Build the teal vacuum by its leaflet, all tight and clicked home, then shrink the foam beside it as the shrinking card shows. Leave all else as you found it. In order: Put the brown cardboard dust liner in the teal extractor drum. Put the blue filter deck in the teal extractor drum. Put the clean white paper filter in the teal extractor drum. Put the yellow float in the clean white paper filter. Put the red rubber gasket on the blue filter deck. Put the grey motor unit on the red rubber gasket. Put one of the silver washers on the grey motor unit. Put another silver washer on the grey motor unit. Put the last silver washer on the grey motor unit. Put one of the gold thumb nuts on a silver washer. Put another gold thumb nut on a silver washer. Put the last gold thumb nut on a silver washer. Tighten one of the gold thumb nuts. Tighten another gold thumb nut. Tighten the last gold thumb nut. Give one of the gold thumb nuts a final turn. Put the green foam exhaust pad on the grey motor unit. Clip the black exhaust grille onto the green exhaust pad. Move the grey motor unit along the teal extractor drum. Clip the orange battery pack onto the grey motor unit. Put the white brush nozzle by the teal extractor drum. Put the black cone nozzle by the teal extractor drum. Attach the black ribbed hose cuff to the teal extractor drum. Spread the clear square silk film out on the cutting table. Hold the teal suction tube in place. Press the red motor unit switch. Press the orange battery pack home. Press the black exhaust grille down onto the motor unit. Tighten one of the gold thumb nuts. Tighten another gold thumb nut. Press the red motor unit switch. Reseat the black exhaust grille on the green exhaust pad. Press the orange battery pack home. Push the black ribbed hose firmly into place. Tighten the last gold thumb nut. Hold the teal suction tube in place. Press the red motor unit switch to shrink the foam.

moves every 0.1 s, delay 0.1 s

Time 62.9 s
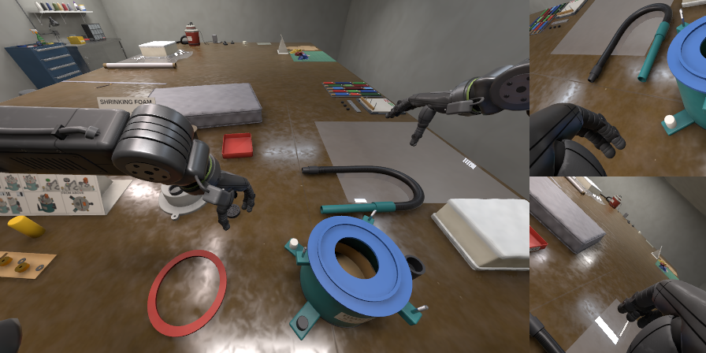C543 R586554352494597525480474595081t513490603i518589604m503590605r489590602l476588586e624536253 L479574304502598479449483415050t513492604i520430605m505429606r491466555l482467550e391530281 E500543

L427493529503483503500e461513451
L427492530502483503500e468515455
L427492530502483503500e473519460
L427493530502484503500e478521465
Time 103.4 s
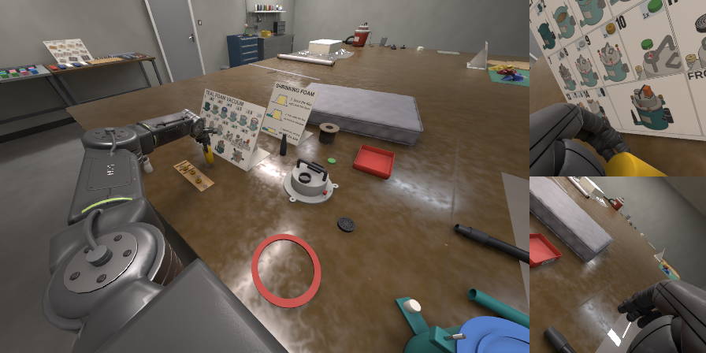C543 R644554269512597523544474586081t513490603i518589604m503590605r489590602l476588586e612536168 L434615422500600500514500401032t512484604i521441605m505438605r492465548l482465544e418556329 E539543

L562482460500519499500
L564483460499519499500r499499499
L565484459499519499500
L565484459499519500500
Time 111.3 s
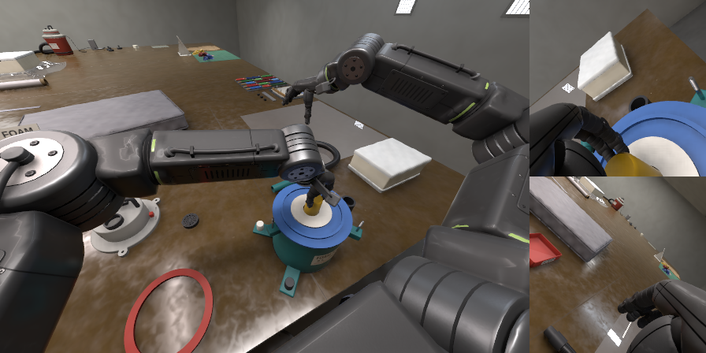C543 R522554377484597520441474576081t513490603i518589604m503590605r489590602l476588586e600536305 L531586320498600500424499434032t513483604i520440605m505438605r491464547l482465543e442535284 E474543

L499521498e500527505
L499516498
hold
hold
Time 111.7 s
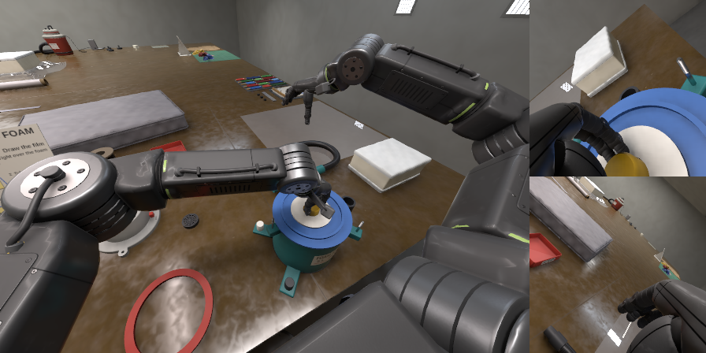C543 R522554377484597520441474576081t513490603i518589604m503590605r489590602l476588586e600536305 L531593320498600500425499434032t513483604i520440605m505438605r491464547l482465543e441544285 E474543

hold
hold
Lt500487498i499507499m500507499
Lt500499500i500501500m500501500
Lt500501500i500499500m500499500
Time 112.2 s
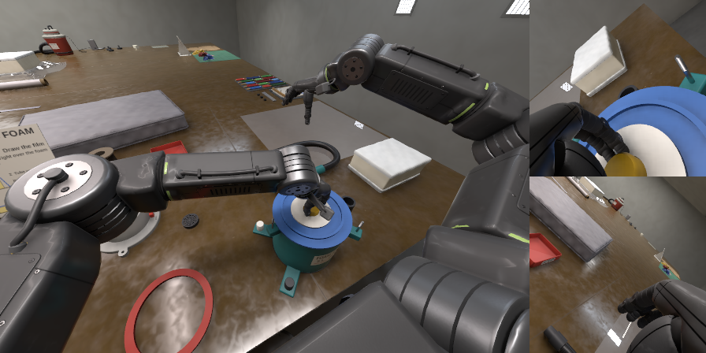C543 R522554377484597520441474576081t513490603i518589604m503590605r489590602l476588586e600536305 L531594320498600500424499434032t512484604i520440605m505438606r491464547l482465543e441544285 E474543

Lt501501500i500498500m500498500
Lt501501500i500498500m500497500
L499498498t500502500i500497500m500497500
L499493498t500507500i500492500m500492500r500501502l500501501
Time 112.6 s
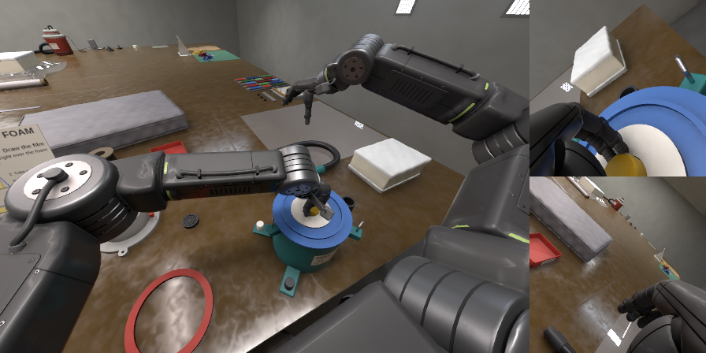C543 R522554377484597520441474576081t513490603i518589604m503590605r489590602l476588586e600536305 L531594320498600500424499434036t513486605i520438605m505436606r491464547l482465543e441544285 E474543

L499485498t500508500i500491500m500491500r500502505l501502503
L500471498t500506500m500494500r500500504l500501503
L500461499r500500503l500501504
L500467498r500500502l500501503
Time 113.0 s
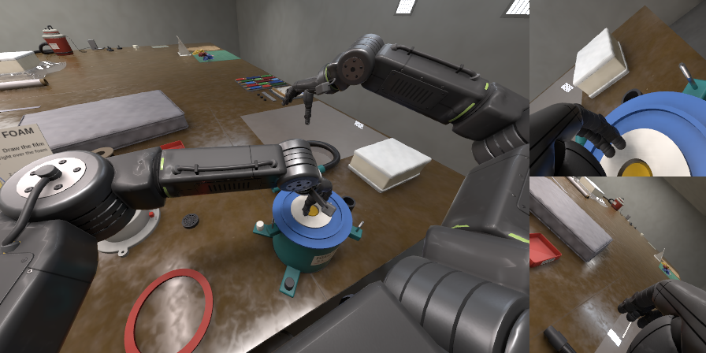C543 R522554377484597520441474576081t513490603i518589604m503590605r489590602l476588586e600536305 L531589319498600500424499434052t513493605i520429605m505428606r491466551l482466546e441542285 E474543

L499481498i500499500l501501503
Lr500500502
hold
Lr500500502l500500501
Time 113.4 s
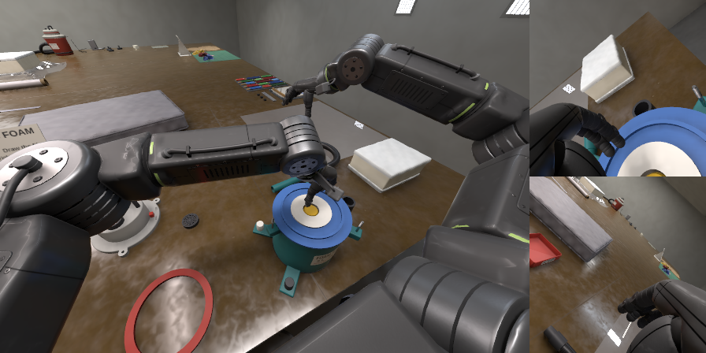C543 R522554377484597520441474576081t513490603i518589604m503590605r489590602l476588586e600536305 L531581319498600500424499435054t512494605i520428605m505428606r491466553l482467549e441539284 E474543

hold
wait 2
Lt500501500i499497500m500504498
Lt500506500i497492500m499519491
Lt500512500i495487500m499530476
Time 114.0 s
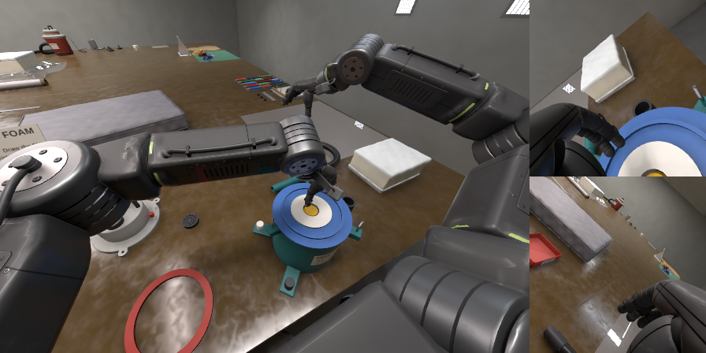C543 R522554377484597520441474576081t513490603i518589604m503590605r489590602l476588586e600536305 L531581319498600500424499434054t512495605i519426605m505430605r491466555l482467550e441539284 E474543

Lt500515499i494487499m500529466
Li498491498m499517469
Li498495498m501507480
Li498498499
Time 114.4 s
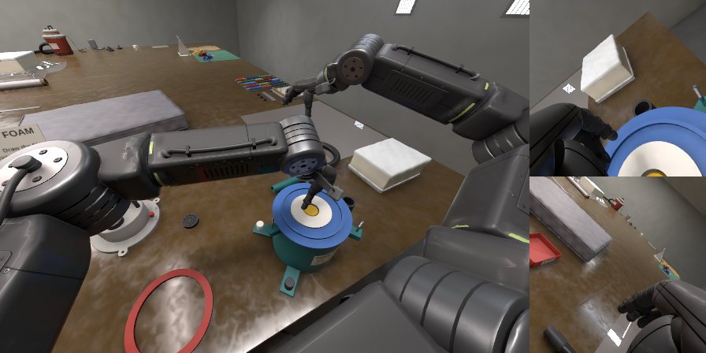C543 R522554377484597520441474576081t513490603i518589604m503590605r489590602l476588586e600536305 L531581319498600500424499434059t512508604i515413605m504462572r491466555l482467550e441539284 E474543

Lm501500496
hold
L499500499t500496501i499504501
L482503502500502500500t501491500i500511498
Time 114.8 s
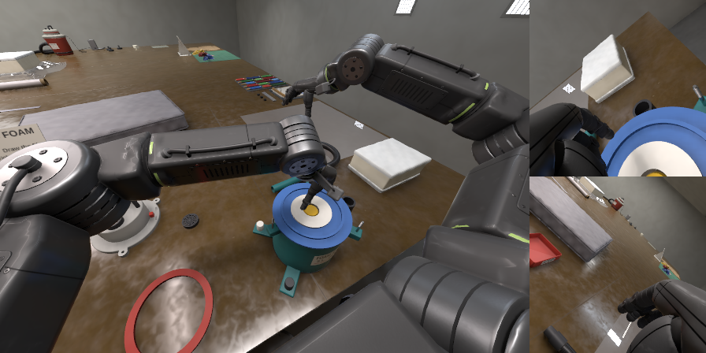C543 R522554377484597520441474576081t513490603i518589604m503590605r489590602l476588586e600536305 L531581319498600500424499434061t512510603i513411604m505463562r491466555l482467550e441539284 E474543

L459507507500505500500t500487495i500517490
L438510510500508500500t500486489i500515487
L428512510500509499500t500489487i501510489e441518486
L426513504499509500500t501490491i501508496e439519480
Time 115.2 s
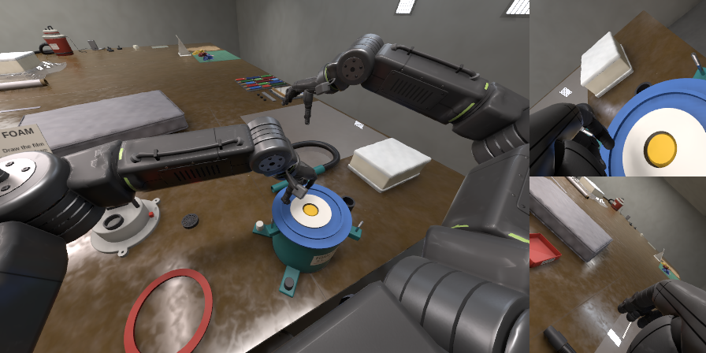C543 R522554377484597520441474576081t513490603i518589604m503590605r489590602l476588586e600536305 L517584322498600501421499439035t513494597i513430594m505463562r491466555l482467550e431542283 E474543

L427514496499509500500t500491496i500503499e439518474
L430518487499509500500t500497498i500504500e442520470
L433525480499509500500t500497500i500501500e445522466
L436530474499508500500t500498499i500504499
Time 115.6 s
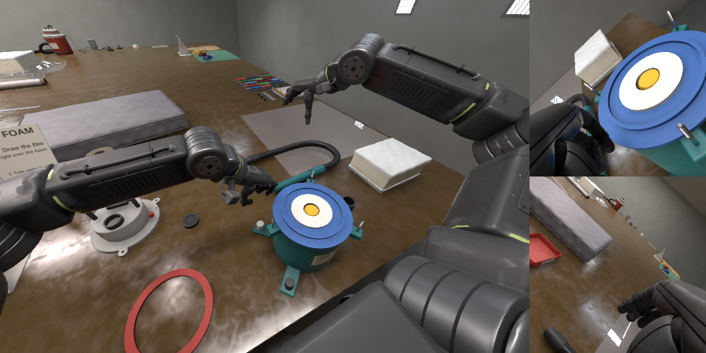C543 R523554377484597520441474576081t513490603i518589604m503590605r489590602l476588586e600536305 L493589321499600501415500448024t513486591i513436591m505463562r491466555l482467550e410548275 E474543

L438533469499507500500t500499500i500501500
L440533465500506500500t500499499i500503499
L441532463499506501500t500502500i500499500
L442532461499506501500t500501500e462516445
